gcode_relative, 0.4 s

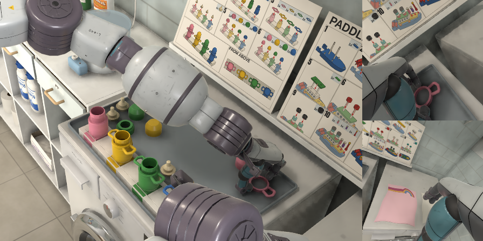R 769 -378 304, 1 0 -100, 100 0 1, 119, tips 21 -14 152, 30 130 154, 6 130 154. L 981 50 9, 1 0 -100, -94 -34 -1, 29, tips 23 -24 136, 24 -92 138, 9 -54 87. Camera 531 -653 912, 23 71 -66, 96 -26 6

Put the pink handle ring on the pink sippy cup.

T1 G91 G1 X0.1 Y0.1 Z0.0
T2 G91 G1 X0.0 Y-0.5 Z11.0 A0.0 B0.0 C0.0 S27.3
T2 M100 (thumb) 1.0 -0.2 -1.9
T2 M100 (index) 0.2 0.5 -0.9
T2 M100 (middle) 0.0 -0.5 -1.8
